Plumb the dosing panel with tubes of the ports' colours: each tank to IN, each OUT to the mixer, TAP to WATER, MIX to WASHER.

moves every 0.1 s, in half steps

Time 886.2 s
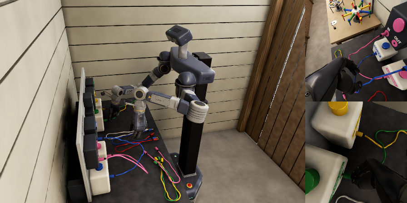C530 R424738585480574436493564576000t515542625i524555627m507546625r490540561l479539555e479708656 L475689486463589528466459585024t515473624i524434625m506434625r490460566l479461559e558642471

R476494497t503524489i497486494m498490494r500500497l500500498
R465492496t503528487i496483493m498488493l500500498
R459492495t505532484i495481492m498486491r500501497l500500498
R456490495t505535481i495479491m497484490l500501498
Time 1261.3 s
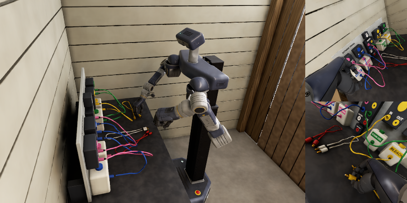C530 R478745617505599484418495443009t515536624i523560626m506559625r490540559l479540554e537669703 L513652455483596522595522480012t515472624i516434625m506456575r490460566l479461559e587669457

R501452502
R501458502
R501470502r499501498l500501498
R501484502
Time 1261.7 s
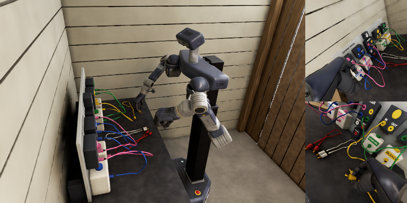C530 R479737617505599484418495443009t515536624i523560626m506559625r490541558l479541553e536661704 L513652455483596522595522480012t515472624i516434625m506456575r490460566l479461559e587669457

hold
Rr500502499
hold
R501498502
R501490502500502500500
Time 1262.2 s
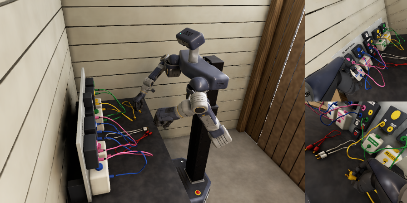C530 R478735618505599484418495443009t515536624i523560626m506559625r490543556l478541551e536661704 L513652455483596522595522480012t515472624i516434625m506456575r490460566l479461559e587669457

R501476502500506500500
R500458503500514500500
R500440503500518500500
R500430503500520500500
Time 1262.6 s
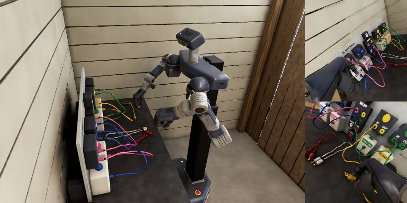C530 R478725618504599484412495452009t515536624i523560626m506559625r490543556l478541551e539659704 L513652455483596522595522480012t515472624i516434625m506456575r490460566l479461559e587669457

R498428504500522500500
R497432505500524500500
R494436505500526500500e489476499
R487444506500530500500
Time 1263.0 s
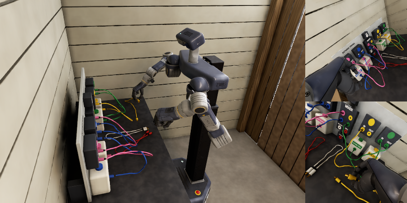C530 R476710619500599484405495470009t515536624i523560625m506559625r490543556l478541551e540655705 L513652455483596522595522480012t515472624i516434625m506456575r490460566l479461559e586670457

R480454507500532500500
R477460507500534500500
R475462508500536500500
R477462510500536500500
